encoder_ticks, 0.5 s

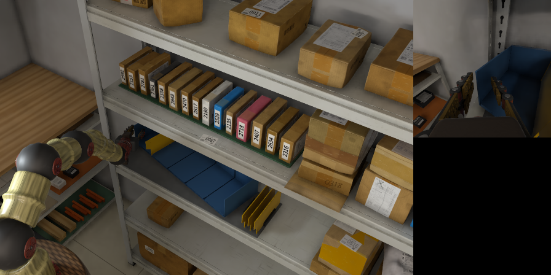R joints -24 69 41 32 -3 -33 2, 898 403 76, 85 41 -34, 44 -90 0, 42. Torso joints 396. Base. Camera -233 -797 1483, 61 43 -67, 58 -81 0
1770,2830,2519,2416,2018,1670,2067,42,396,0,0,2048

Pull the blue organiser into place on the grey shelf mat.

1769,2828,2519,2417,2019,1673,2066,0,396,0,0,2048
